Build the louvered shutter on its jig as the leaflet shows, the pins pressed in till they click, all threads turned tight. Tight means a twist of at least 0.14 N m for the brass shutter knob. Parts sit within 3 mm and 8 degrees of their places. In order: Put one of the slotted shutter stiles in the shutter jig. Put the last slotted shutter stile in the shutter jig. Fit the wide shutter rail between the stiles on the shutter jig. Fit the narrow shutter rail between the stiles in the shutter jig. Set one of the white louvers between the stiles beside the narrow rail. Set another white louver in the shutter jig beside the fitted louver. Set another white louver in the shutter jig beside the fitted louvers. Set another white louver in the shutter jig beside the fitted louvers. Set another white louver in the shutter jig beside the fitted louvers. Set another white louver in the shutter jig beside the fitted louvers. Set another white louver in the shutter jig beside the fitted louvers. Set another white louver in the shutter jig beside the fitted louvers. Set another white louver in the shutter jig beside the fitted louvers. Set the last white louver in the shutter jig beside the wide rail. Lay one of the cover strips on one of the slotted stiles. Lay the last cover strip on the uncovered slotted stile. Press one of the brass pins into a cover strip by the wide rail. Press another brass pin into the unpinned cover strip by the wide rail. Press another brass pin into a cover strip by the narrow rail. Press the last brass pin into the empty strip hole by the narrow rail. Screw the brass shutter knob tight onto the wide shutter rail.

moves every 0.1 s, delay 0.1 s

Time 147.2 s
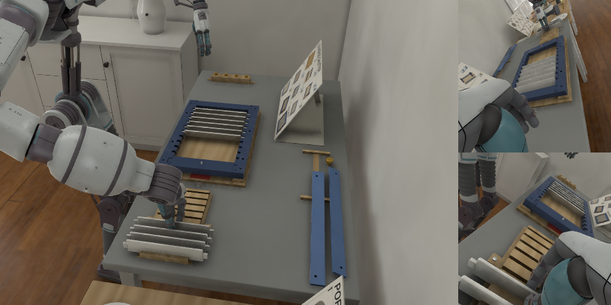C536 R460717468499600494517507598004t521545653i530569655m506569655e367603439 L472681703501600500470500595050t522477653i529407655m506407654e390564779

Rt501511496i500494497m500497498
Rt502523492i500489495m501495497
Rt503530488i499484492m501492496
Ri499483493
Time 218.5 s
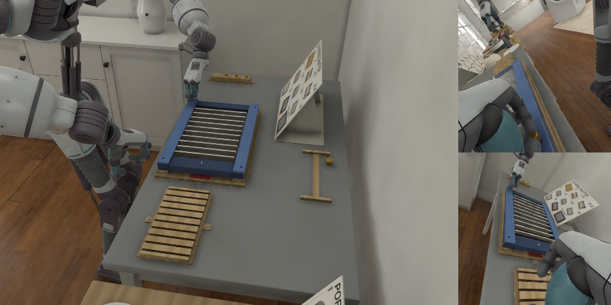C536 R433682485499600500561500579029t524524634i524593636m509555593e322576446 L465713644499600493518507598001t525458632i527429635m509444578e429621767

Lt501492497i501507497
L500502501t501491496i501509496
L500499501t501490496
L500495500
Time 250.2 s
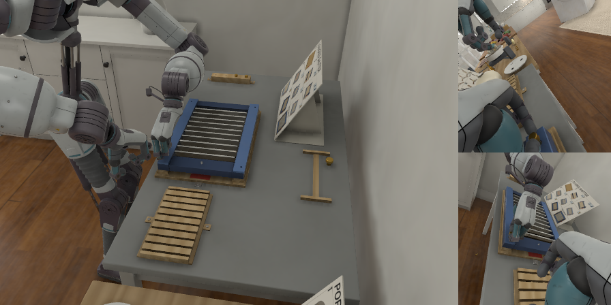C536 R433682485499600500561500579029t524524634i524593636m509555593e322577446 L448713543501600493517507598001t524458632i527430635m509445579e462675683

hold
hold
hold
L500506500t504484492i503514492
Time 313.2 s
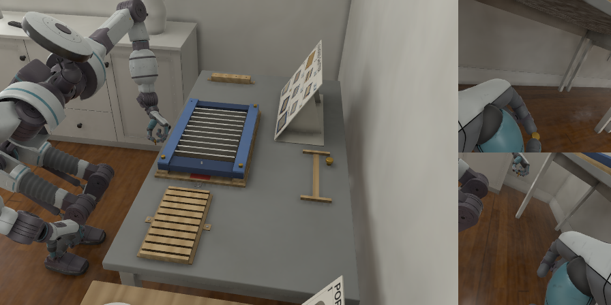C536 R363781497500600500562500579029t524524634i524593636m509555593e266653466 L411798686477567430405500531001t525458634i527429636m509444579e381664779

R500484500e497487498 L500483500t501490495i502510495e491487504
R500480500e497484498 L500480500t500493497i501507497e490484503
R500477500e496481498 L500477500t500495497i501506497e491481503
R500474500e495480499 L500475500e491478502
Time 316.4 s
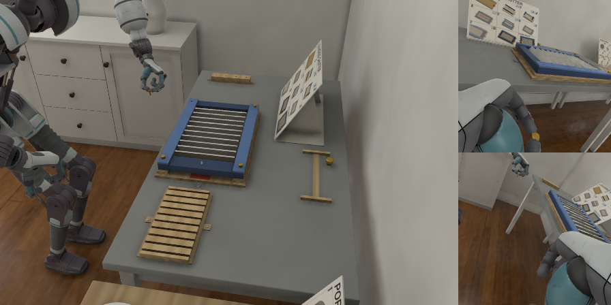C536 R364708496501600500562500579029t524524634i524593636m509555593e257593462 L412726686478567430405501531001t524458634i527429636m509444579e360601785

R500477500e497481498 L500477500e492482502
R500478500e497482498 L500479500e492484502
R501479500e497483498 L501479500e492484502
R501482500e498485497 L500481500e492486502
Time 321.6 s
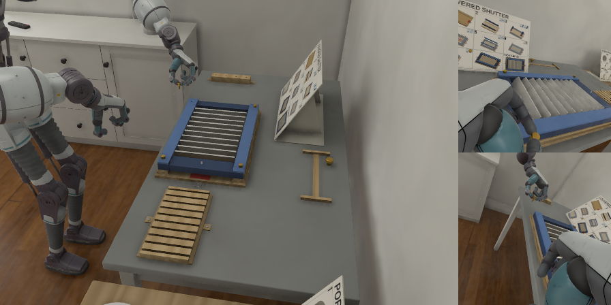C536 R406691550499600500562501579029t524524634i524593636m509555593e311613453 L453702652477567429405500531001t525458634i527429636m509444579e374614774

R536505545 L523515482t500493496i501507496
R534507545e550526525 L513517489t501491496i501508496
R534507546e549523528 L505510495i502509495
R535506545e548522530 Lt502489495i502510494
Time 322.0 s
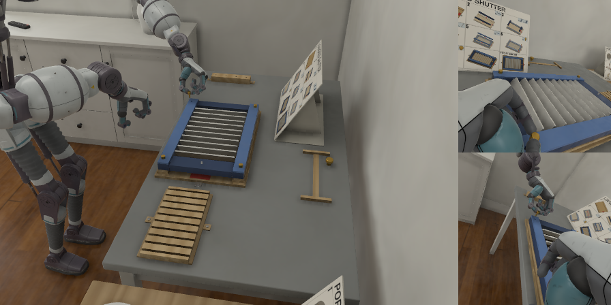C536 R420693565499600499562502579029t524524634i524593636m509555593e333626463 L463707645477567430405500532001t524458634i527429636m509444579e384619765

R534507545e546522532 Lt501492497i501508496
R534508545e544521534 Lt501494498i501506497
R536506545e542517537
R533506542e538514536
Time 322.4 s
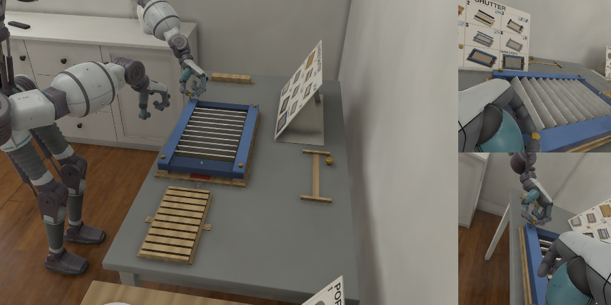C536 R436697586499600499562502579029t524524634i524593636m509555593e353635476 L463708644477567430405500531001t524458634i527429636m509444579e385620765

R527507536
R520505525
R510502512
hold
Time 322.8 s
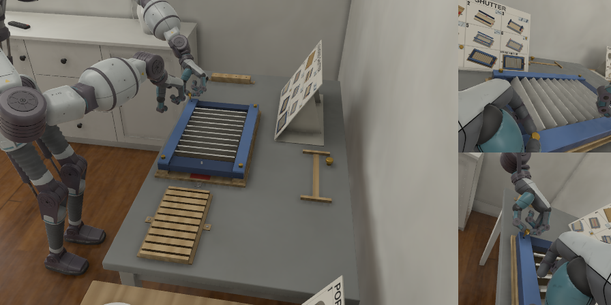C536 R448699601499600499562502579029t524524634i524593636m509555593e367639489 L464708644477567430405500531001t524458634i527429636m509444579e385620765

hold
hold
L502502500497501500500
L504503502494501500500
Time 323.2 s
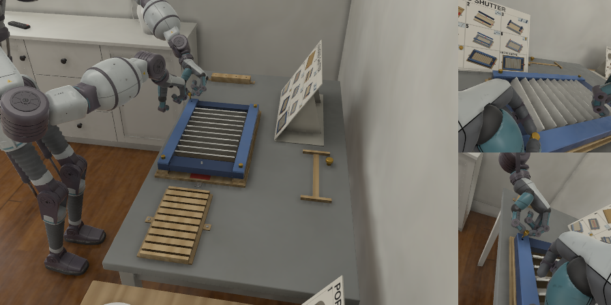C536 R449699601500600499562501579029t524524634i524593636m509555593e368640490 L463708644477568430405501531001t524458634i527429636m509444579e385620765

L503506503494500500500t501494497
L502504502e495511499
R500499500 L500503500
hold
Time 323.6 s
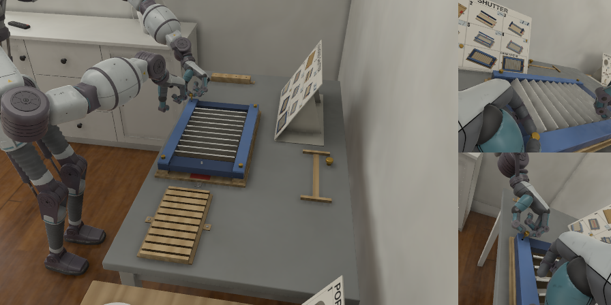C536 R449699602500600499562501579029t524524634i524593636m509555593e368640489 L465710645477563426405503532001t524458634i527429636m509444579e380628765

hold
hold
L500502500
L500505500
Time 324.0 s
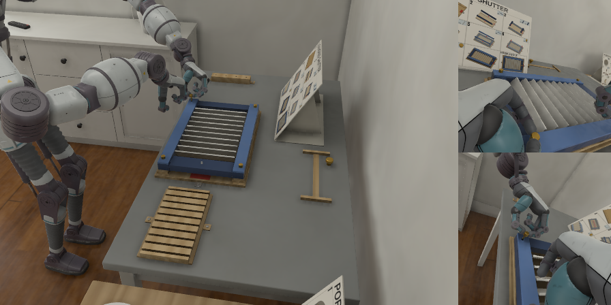C536 R449699602500600499562501579029t524524634i524593636m509555593e367640490 L465710645477563426405503532001t524458634i527429636m509444579e381628765

L500506500e502501498
L500505499e503499498
L501505499
L500507500
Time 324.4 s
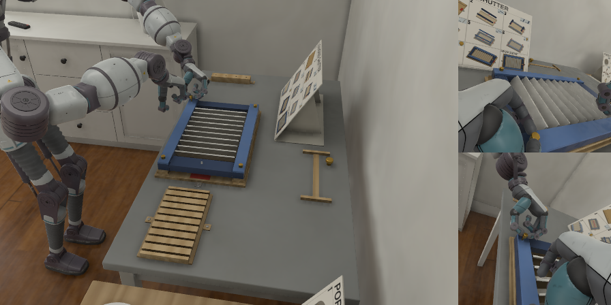C536 R449699602500600499562501579029t524524634i524593636m509555593e367640490 L465712644477563426405503532001t525458634i527429636m509444579e381628764

hold
Lt500493497i501506497
R501499500 Lt500495498i501504498
L500500500t500495498
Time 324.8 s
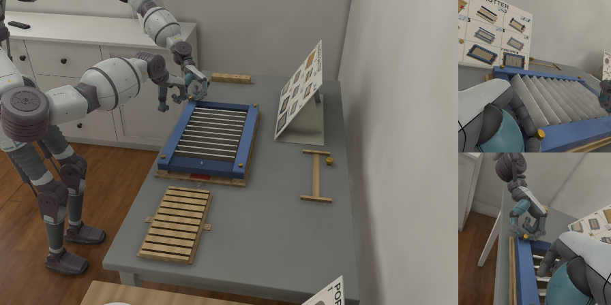C536 R449699602500600499562501579029t524524634i524593636m509555593e367640490 L465714645477563426405503532000t525456633i528432634m509444579e381629763

Lt500497499i500503500
R500500498 L500500500t499503502i499493503m500501510
R501500488 L501497503t499507502i498490502
R503500477 L501495505501500500500t499511502i498487501
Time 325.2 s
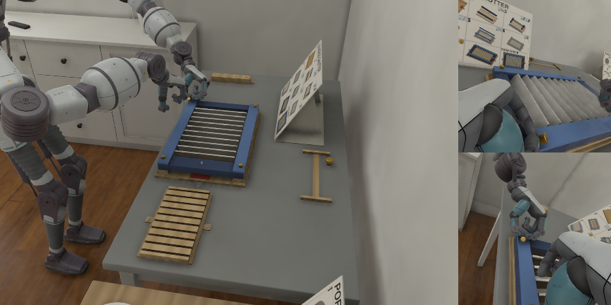C536 R449699601500600499562501579029t524524634i524593636m509555593e367640490 L465714644477563426405503532000t525452632i528434634m509445580e381629763

R504500470 L501490507505500498500t500511501i499489500m500500507
R503500471 L501487507509500496500t500507500i499493500
R502500478 L501488505510500496500
R501501486 L500494502509501497500
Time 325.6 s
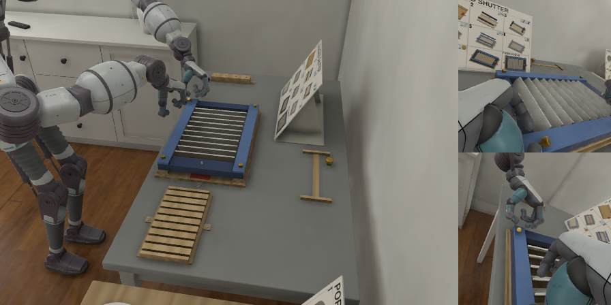C536 R450699591500600499562501579029t524524634i524593636m509555593e363637484 L465710647479568430405503532012t524464633i526419635m509446592e383622765

R501501491 L500498499507501498500
R502500492 L501497500507501497500
R502499492 L500496500508501497500
R501500492 L500496500508500497500
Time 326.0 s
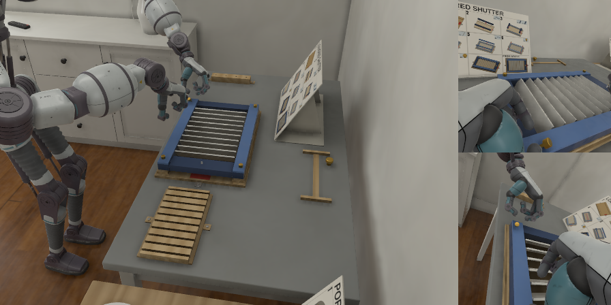C536 R451699586500600499562501579029t524524634i524593636m509555593e360636482 L465709647482576437405504532013t524465633i526418635m509446593e390608763

R500500493 L500496499508500497500
R500501495 L500496500510501497500
L501494500511501496500e528450471
L501494499512501495500e521461476
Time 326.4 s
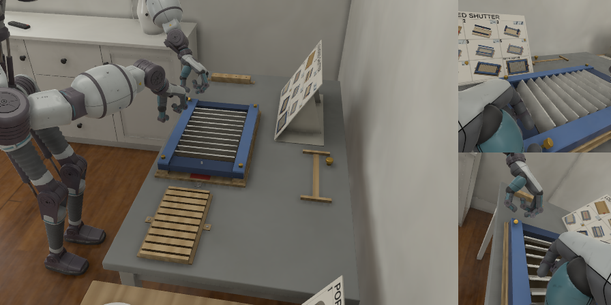C536 R451699584500600499562501579029t524524634i524593636m509555593e359636481 L465707647486583446406505533013t524465633i526418635m509446593e400590756

Re501497499 L500497499512500495500e513475483
L499496497514501494500e511481486
R501497501 L499493495516501493500e510482485
L498495494519501493500e513483481
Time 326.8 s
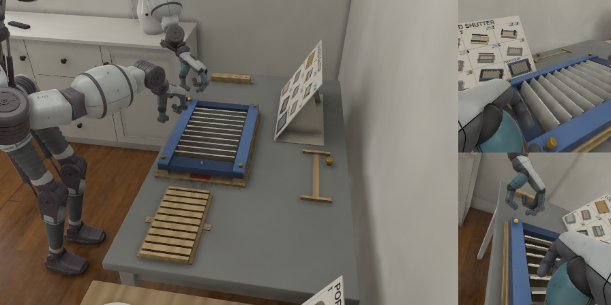C536 R451700583499600499562501579029t524524634i524593636m509555593e360635480 L465706648491591459406506534013t524465633i526418635m509446593e406579749

L498494492521501491500e516483476
R500501499 L497494491523501490500e519485471
L497495490524501489500e520492469
L497495489525501489500e520501469
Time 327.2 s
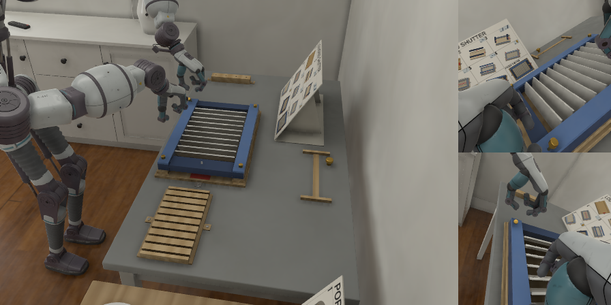C536 R451699584499600499562501579029t524524634i524593636m509555593e360635480 L465704647504599489407508537013t524465633i526418635m509446593e412573741

L496498489525501489500e520510468
L495500488524501489500e520518468
L495501487524501488500e520525466
L494504486523501488500e519532465
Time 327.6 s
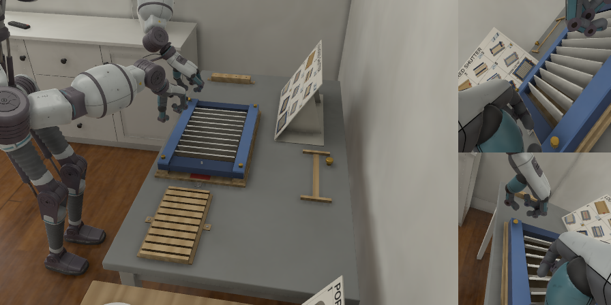C536 R451699583500600499562501579029t524524634i524593636m509555593e360635480 L464702645519596522409509541013t524465633i526418635m509446593e419575729

L494505483520501489500e517534465
L494506483516501492500e514531468
L495505489509500495500e508521480
hold
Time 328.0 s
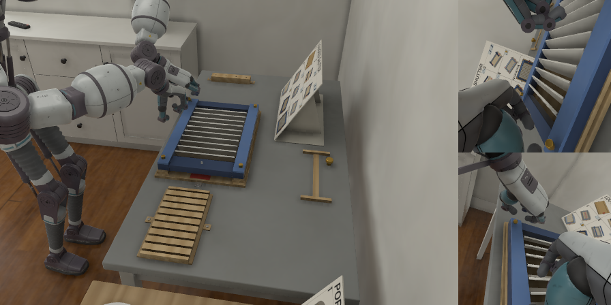C536 R451699583500600499562501579029t524524634i524593636m509555593e360635481 L462703641531583546411510544013t524465633i526418635m509446593e426587715

L501499499500500499500
hold
hold
hold
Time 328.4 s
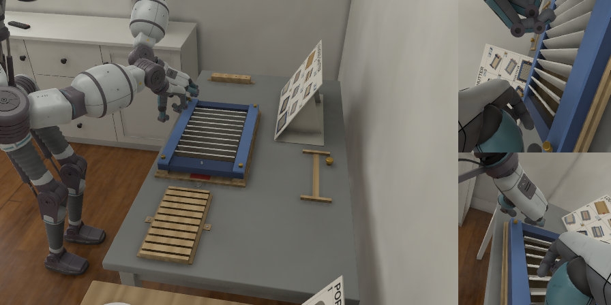C536 R451699584500600499562501579029t524524634i524593636m509555593e360635481 L461704639534580550411510544013t524465633i526418635m509446593e426590713

R501500500
R501500500
hold
hold
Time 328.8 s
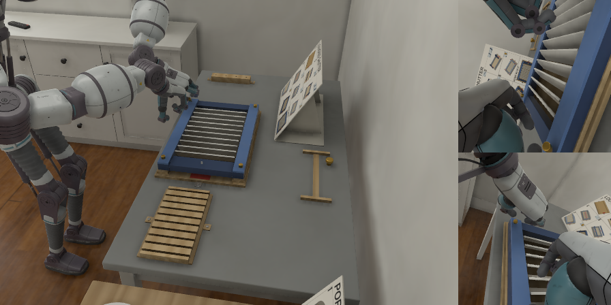C536 R451699583500600499562501579029t524524634i524593636m509555593e360635481 L462704639534580550411510545013t524465633i526418635m509446593e426590713

hold
L497505500501500496500e499516502
L494509501502500492500e497530504
L495513504502500493500e496531507
L502510506e495520509
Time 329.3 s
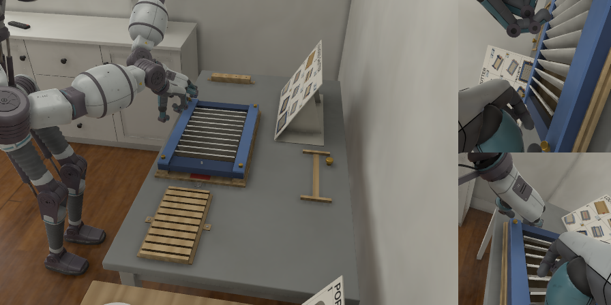C536 R451700583500600499562501579029t524524634i524593636m509555593e360635481 L461706639538577551411514544013t524465633i526418635m509446593e426595714

L504511507e494515511
L504510507e494514512
L503509505e494513511
L503507504e494512510
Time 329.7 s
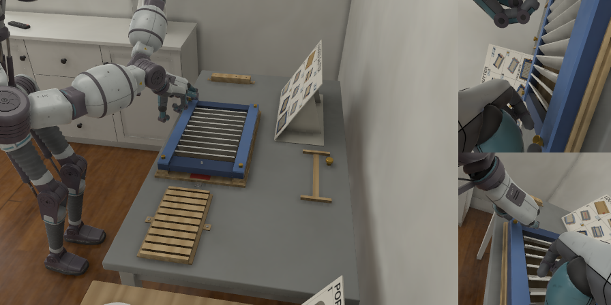C536 R451699584500600499562501579029t524524634i524593636m509555593e360635481 L462709642540576552412516544013t524465633i526418635m509446593e424603718

Le494510510
L500502502e495509509
Le496507506
L500501500
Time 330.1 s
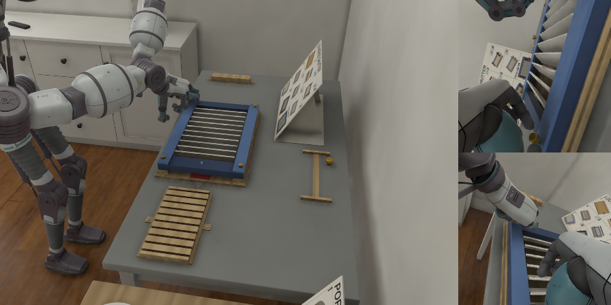C536 R451699583500600499562501579029t524524634i524593636m509555593e360635481 L463711643540576552412516545013t524465633i526418635m509446593e422607721

hold
hold
hold
hold
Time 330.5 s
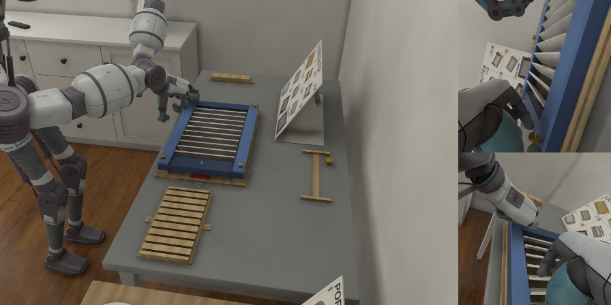C536 R451699583500600499562501579029t524524634i524593636m509555593e360635481 L463712643540576552412516545013t524465633i526418635m509446593e421608722

Lt500496500i500503500
Lt500495500i500505500
hold
Li500505500
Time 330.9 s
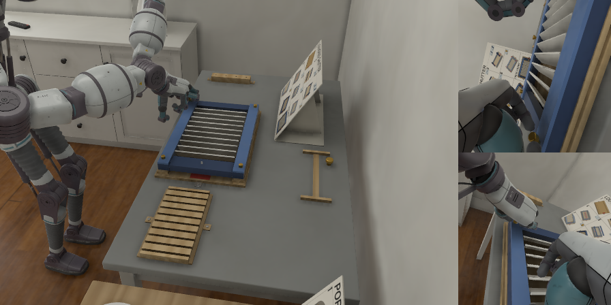C536 R451699584500600499562501579029t524524634i524593636m509555593e360635481 L463711643540576552412516545008t524461633i526422635m509446593e421608722

Li501505500
Lt500499500i501505500
Lt500497500i501505500
Lt500496500i500502500
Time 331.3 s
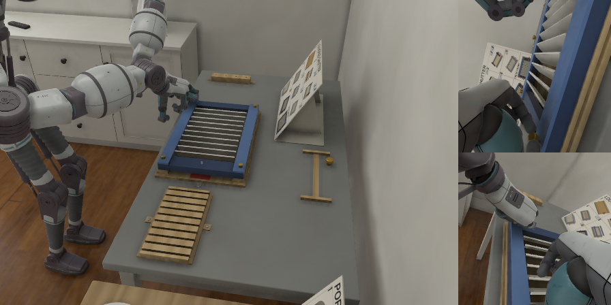C536 R451699583500600499562501579029t524524634i524593636m509555593e360635481 L463711643540576552412516545003t524460633i527427635m509446593e421608722

Lt500498498i500502498m500500499
Lt501495497i501506497m500500496
Lt502492495i502509495
Lm500500496
